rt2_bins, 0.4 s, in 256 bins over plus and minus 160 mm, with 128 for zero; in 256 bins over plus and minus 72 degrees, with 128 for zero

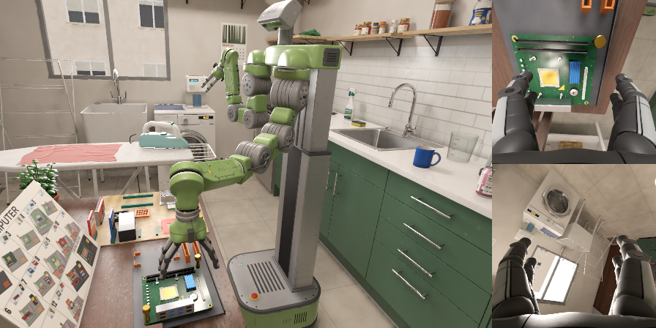R 221 -631 1229, 24 -75 -62, 74 56 -39, 126, tips 18 -74 147, 18 74 147, -18 74 147, -18 -74 147. L 499 552 844, 0 0 -100, -100 -8 0, 126, tips 18 72 148, 18 -71 148, -18 -71 148, -18 72 148. Base. Camera 557 1222 1381, -28 -90 -34, -96 28 4

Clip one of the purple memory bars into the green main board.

0 128 128 128 128 128 128 0 128 128 128 128 128 128 128 128 128 128 128 128 127 107 135 128 128 127 20 128 117 128 128 135 128 128 134 128 128 122 128 128 128 128
